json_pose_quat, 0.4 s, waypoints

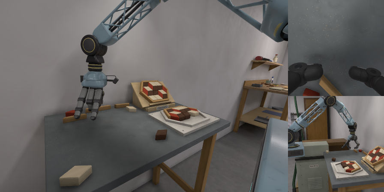R 755 77 72, 0 0 -100, -72 69 -1, 41, tips 0 -33 158, 30 122 160, 0 31 160, -30 125 157. Base. Camera 183 343 295, 68 -69 -24, -70 -71 7
{"arm": {"position": [0.755, 0.077, 0.072], "rotation": [0.001, -0.391, 0.920, -0.002], "gripper": 0.041, "thumb": [0.000, -0.033, 0.158], "index": [0.030, 0.122, 0.160], "middle": [0.000, 0.031, 0.160], "ring": [-0.030, 0.125, 0.157]}, "base": [0.000, 0.000, 0.000]}

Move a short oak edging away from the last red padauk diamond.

{"arm": {"position": [0.810, 0.130, 0.066], "rotation": [0.005, -0.604, 0.797, -0.003], "index": [0.030, 0.126, 0.156]}}
